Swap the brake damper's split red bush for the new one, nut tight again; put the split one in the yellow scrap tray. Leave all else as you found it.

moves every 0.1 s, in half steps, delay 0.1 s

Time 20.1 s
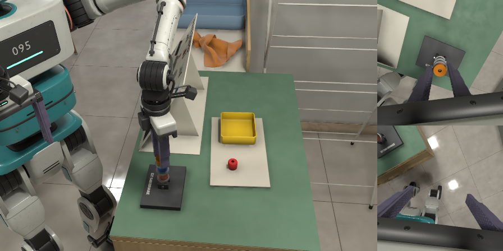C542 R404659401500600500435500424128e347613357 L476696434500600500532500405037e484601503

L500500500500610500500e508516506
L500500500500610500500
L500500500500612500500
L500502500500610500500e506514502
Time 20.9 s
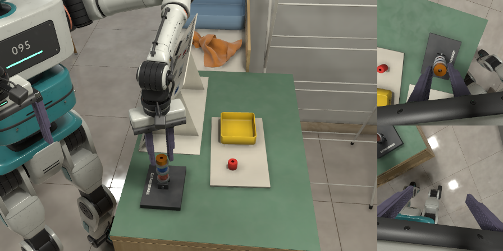C542 R404659401500600500435500424128e347613357 L476696434500600500402500478037e488609506

L500500500500610500500
L500500500500610500500e503510503
L500500500498610499500
L500500500498610499500
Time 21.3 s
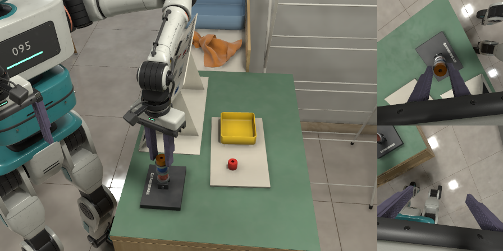C542 R404659401500600500435500424128e347613357 L476696434500600500418500558037e488612506

L500500500500610500500e503508503
L500500500500610500500
L500500500500610500500
L500500500500610500500e502508501
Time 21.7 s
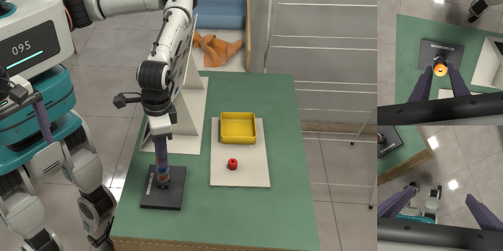C542 R404659401500600500435500424128e347613357 L476696434500600500488500599037e489614507

L500500500500610500500
L500500500500612500500
L500500500500610500500e502506501
L500500500498608499487
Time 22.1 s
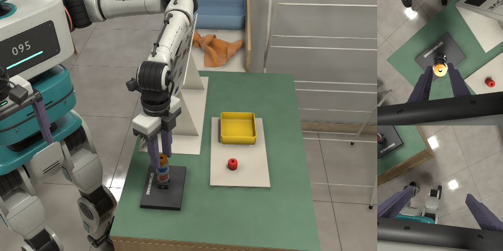C542 R404659401500600500435500424128e347613357 L476696434500600500566500575037e489617507

L500500500500600500500
L500500500500584500500e500502500
L500500500500548500500
L500500500500516500500
